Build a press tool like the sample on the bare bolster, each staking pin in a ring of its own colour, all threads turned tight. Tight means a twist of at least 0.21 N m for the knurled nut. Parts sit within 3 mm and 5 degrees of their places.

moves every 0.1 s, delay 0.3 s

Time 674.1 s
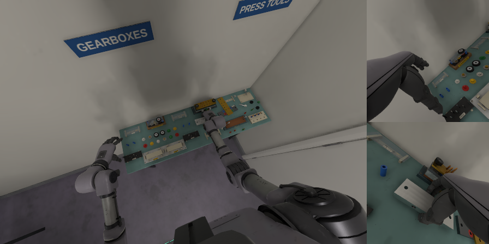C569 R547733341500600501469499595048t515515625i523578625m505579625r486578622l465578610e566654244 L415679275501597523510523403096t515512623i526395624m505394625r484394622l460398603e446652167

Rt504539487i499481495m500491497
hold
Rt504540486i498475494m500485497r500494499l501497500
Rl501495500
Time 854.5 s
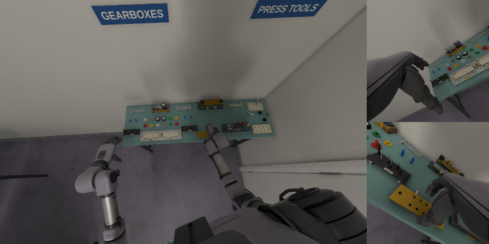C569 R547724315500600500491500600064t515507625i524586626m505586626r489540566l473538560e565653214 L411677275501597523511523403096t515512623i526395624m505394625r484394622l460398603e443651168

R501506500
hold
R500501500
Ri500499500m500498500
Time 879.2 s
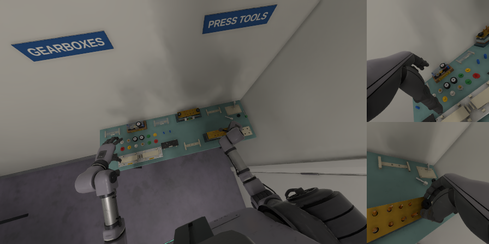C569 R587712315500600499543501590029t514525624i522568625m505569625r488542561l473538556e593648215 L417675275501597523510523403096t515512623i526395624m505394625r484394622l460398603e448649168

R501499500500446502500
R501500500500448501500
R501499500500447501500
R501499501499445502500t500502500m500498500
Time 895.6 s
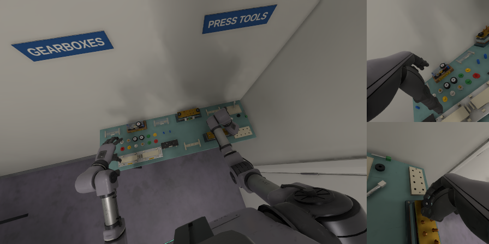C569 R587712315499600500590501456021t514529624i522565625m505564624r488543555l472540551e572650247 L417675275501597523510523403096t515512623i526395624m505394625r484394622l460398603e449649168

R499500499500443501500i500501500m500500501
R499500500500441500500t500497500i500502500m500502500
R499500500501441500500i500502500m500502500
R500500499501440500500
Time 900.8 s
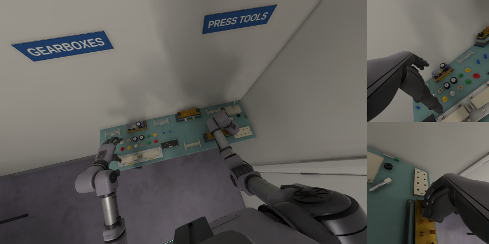C569 R587713316499600499599501488024t514527624i522567625m505566624r488542557l472540551e573651239 L417675275501597523510523403096t515512623i526395624m505394625r484394622l460398603e448649168

R500501498500440501500
R501500499501440501500
R500500499501441501500
R501500499500443502500i500501500m500501500r500500501l500499501
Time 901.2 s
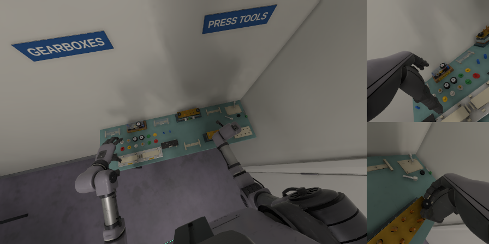C569 R587712316500600499576501565027t514526624i522568625m505567625r488542557l472540551e583651220 L417675275501597523510523403096t515512623i526395624m505394625r484394622l460398603e448649168

R501500500500443502500m500502500r500499504l500499504
R501500500500446502500
R501500500500447501500t501499501i500501501m500502501r500499505l500499504
R501500500499447501500i500501501r500499505l500499504
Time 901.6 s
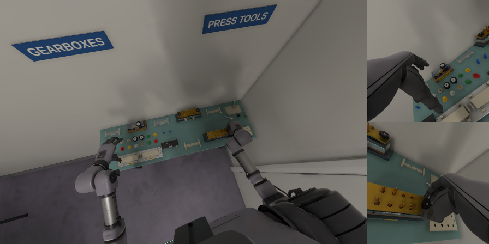C569 R587712315501600499503501600027t514526624i522567625m505567625r488542557l472539551e603644214 L417675275501597523510523403096t515512623i526395624m505394625r484394622l460398603e448649168

R501500500499447501500i500501500r500499504
R501500500499446502500t500503500i500498500m500498500r500500503l500500503
R500499500498444502500t500502500
R500499500498449502500t501507499i500497500m500497499l500500501
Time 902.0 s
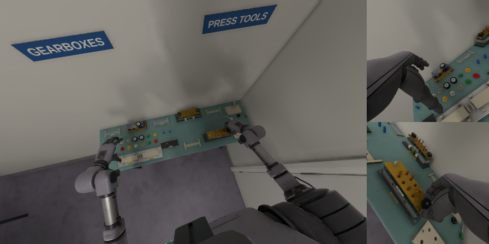C569 R587713315501600500434501575030t515525625i522569625m505569625r489540563l473538557e620635224 L417675275501597523510523403096t515512623i526395624m505394625r484394622l460398603e448649168

R499499500498469502500t501513497i499494499m500494498r500500497l500500498
R500499499498495501500t502520494i499490497m500491497
R499500499498526500500i499490497r500500497l500500497
R499500499499547500500t501517495r500500497
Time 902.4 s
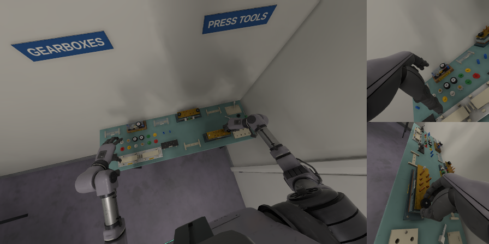C569 R587713315500600501400500510025t515527625i522567625m505567625r489540566l473538560e620634241 L417675275501597523510523403096t515512623i526395624m505394625r484394622l460398603e449649168

R499500499500556500500t502518495l500500498
R499500499500556500500r500500497l500500498
R498500500500554500500t503517495r500501497l500500498
R498500501501553500500t503514496i499493498m500495498l500501498
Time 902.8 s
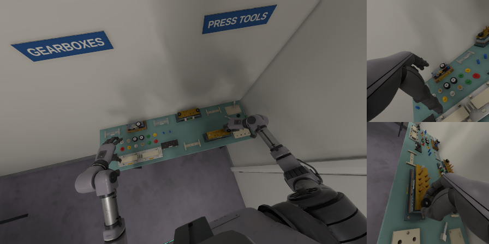C569 R587713315500600499405501532020t514530624i522566625m505564624r489540562l473538556e622633237 L418675275501597523510523403096t515512623i526395624m505394625r484394622l460398603e448649168

R498500501501553500500t503512497m500496499r500501498l500501498
R498500501501555499500t503511497i500494499r500501498l500501498
R499500502500557499500i500495499l500501498
R499500502500559499500t503510497m500497499r500501499
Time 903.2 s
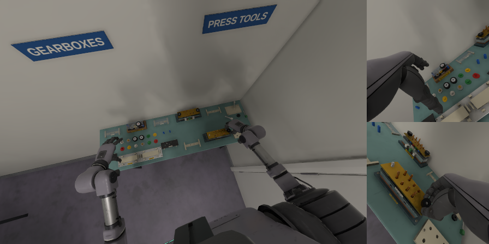C569 R579715315500600499452501588020t514530624i522565625m505565624r488541558l473538554e609640220 L409677274501597523511523403096t515512623i526395624m505394625r484394622l460398603e441651167

R499500502500561499500t503509498l500501499
R499500502500561499500t502508498i500496499
R500500502500560499500t502509498
R500500502499560499500
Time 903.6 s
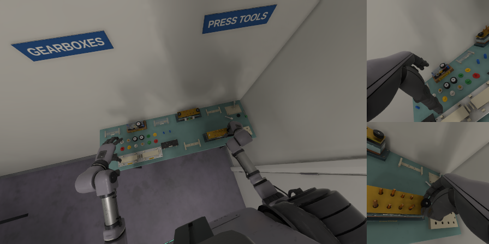C569 R579715315499600499528501596021t514529624i522566625m505565625r488542556l472540551e590649214 L409677274501597523511523403096t515512623i526395624m505394625r484394622l460398603e441651167

R500499502499561499500
R500499502498561499500t503510497
R501500502498561499500
R501499501498561499500
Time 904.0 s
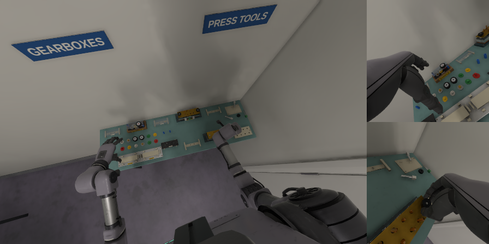C569 R579715315498600500590501544021t514529624i522565625m505565625r488543556l472540551e572654224 L409677274501597523511523403096t515512623i526395624m505394625r484394622l460398603e441651167

R501499500498546499500t502504499i500498499m500498499
R501499500498523499500t500500501i500501500m500499500
R500500499499492500500t500499500m500499499
R499500499499464500500m500500499
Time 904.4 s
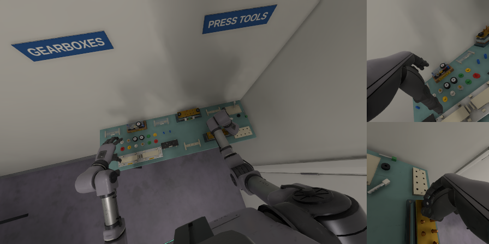C569 R587713316499600501592501462021t514529624i522565625m505566625r488543556l472540551e572650245 L417675275501597523510523403096t515512623i526395624m505394625r484394622l460398603e449649168

R499501498499447500500t500499499i500502500
R499500499500441500500t501500500i500501500m500502501r500499502l500499502
R500500499501440500500t501501500m500501501r500497510l501497509
R500500499501442500500t501509498i500496499m500497499r500498508l501498507
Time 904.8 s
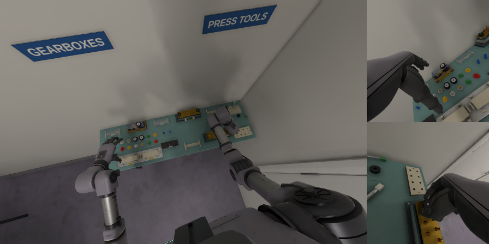C569 R587713316499600500593501463024t514527624i522566625m505567625r488543556l472540551e572650245 L417675275501597523510523403096t515512623i526395624m505394625r484394622l460398603e448649167

R500500499501456500500t501517496i499492499m500493498r500500502l500500502
R500499499501477500500t501520494i499491498m500492497r500500497l500500497
R501499500500505500500r500500497l500500498
R502500501500527500500i499491497m500492497r500500497l500500498
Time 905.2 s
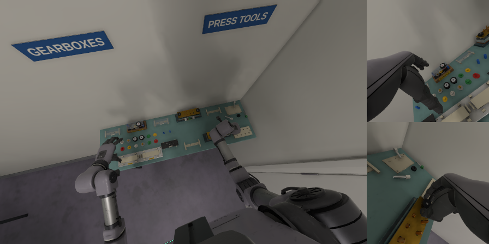C569 R587713316500600499590501543024t516528624i522566625m505567625r489540564l473537558e579652225 L417675275501597523510523403096t515512623i526395624m505394625r484394622l460398603e448649168

R502500501500540500500t499518494l500500498
R502500500499544500500i499493498r500501497
R502500499499546499500t503517494m500492497l500501498
R502500498499545499500
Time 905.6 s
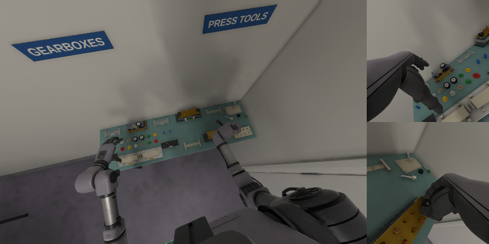C569 R587713316499600500589501545020t516530624i522564625m505566624r489540560l473538555e579652224 L417675275501597523510523403096t515512623i526395624m505394625r484394622l460398603e449649168

R501499499499534499500t506517496i500495499m500493498r500501498l500501498
R501499499499517500500t508516496
Rr500501499l500501499
Rt509514496m500494498l500501499
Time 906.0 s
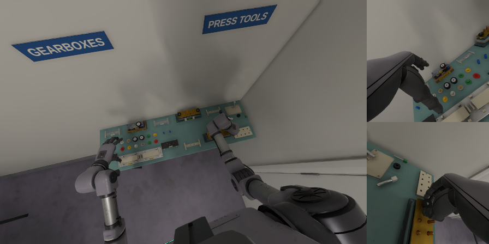C569 R587713316500600500599500485020t511530624i522564625m505566624r488541557l473539553e572651239 L417675275501597523510523403096t515512623i526395624m505394625r484394622l460398603e449649167

Rt508511497i500496499m500496499l500501499
Rt507509498i500497499m500497499
hold
Rt502509498
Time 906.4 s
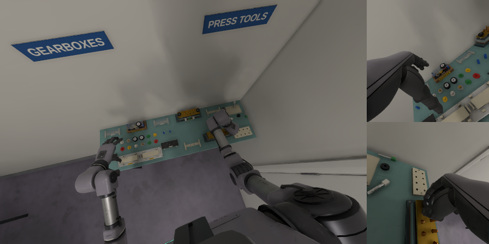C569 R587713316500600500596500471021t512530624i522564625m505566625r488543556l472540551e572651243 L417675275501597523510523403096t515512623i526395624m505394625r484394622l460398603e449649167

Rt500506498i500498499m500498499
Rt500501500i500499500m500499500
R500501499500491500500t500499500i500501500m500501500
R500501499500471500500
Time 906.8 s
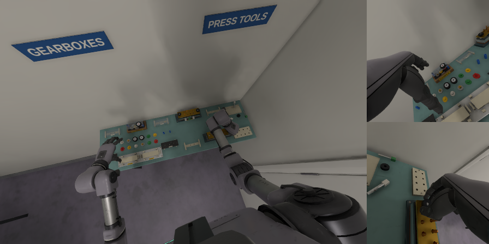C569 R587713316500600500596500471021t517530624i522564625m505566625r488543556l472540551e572651243 L417675275501597523510523403096t515512623i526395624m505394625r484394622l460398603e449649167

R499501499500453501500t500499500i500501500m500501500
R499501498500445501500i500501500m500502500
R500500499501442500500t499496500i500504500m500504500
R500500499501442500500m500503500
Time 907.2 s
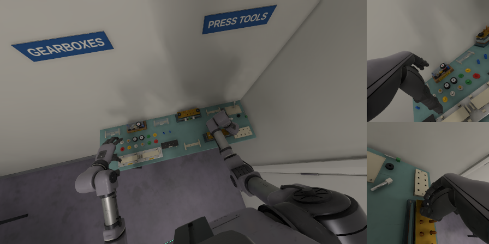C569 R587713316500600500599500487023t517528624i522565625m505567625r488543556l472540551e572651239 L417675275501597523510523403096t515512623i526395624m505394625r484394622l460398603e448649167

R500500499501443500500t499496500m500501500
R500500499501444501500
R499500499501443501500t500498500
R499500499501443501500t500500499
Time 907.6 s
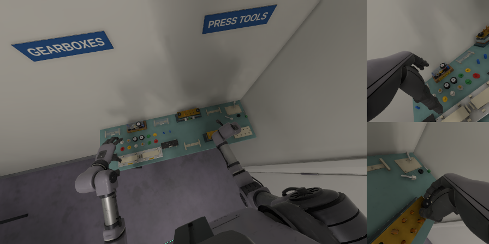C569 R587713316500600499580501560030t517525624i522569625m505571625r488543556l472540551e582651221 L417675275501597523510523403096t515512623i526395624m505394625r484394622l460398603e448649168

R499500499501442501500t500501500
R500500499501445502500
R500500499500446502500
R500500499500446501500
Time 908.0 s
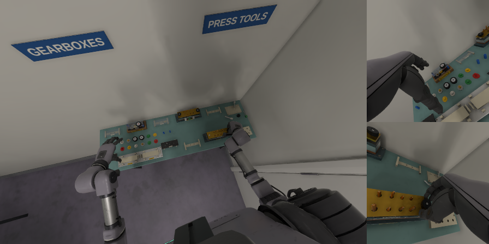C569 R587713315501600499514501599032t517523624i523570625m505571625r488543556l472540551e600646214 L417675275501597523510523403096t515512623i526395624m505394625r484394622l460398603e448649168

R500500500500451501500
R499499500500469501500
hold
R499500499500497501500t499499500r500499503l500499503
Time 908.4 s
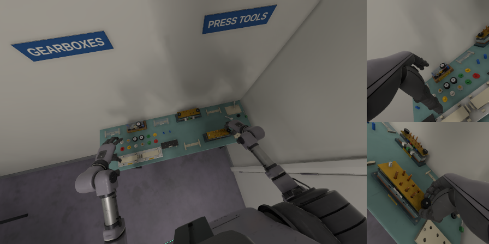C569 R587713315501600499442501581031t517524624i523570625m505570625r488543556l472540551e619636222 L418675275501597523510523403096t515512623i526395624m505394625r484394622l460398603e448649168

Ri500501500r500498506l500499504
Rt499499500r500498506l500499504
Rt499499500r500499505l500499505
R500501500r500500504
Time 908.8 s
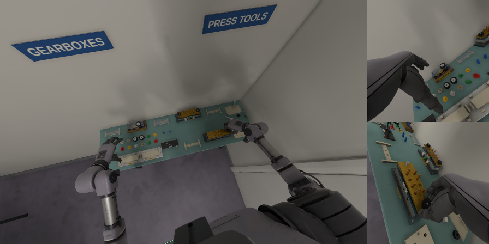C569 R587713315500600500422500562031t517524624i523570625m505570625r488542557l472540551e623633228 L417675275501597523510523403096t515512623i526395624m505394625r484394622l460398603e448649168

Rt499501500m500499500r500500503l500499504
Rt499505500i500496500m500495500r500500502
Rt500509500i499493500m500492500
Rt501500500i499490500m500495500
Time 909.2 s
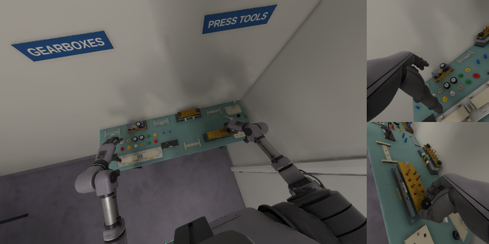C569 R587713315500600500422500562033t516523624i523571625m505570625r489540564l473538557e623633229 L417675275501597523510523403096t515512623i526395624m505394625r484394622l460398603e448649168

R500501500t501498500i500499500
Rt502516495i500495498m500494497r500500499l500500499
Rt504532489i499489495m500488494r500500497l500500497
Rt506541482i499481493m500483491
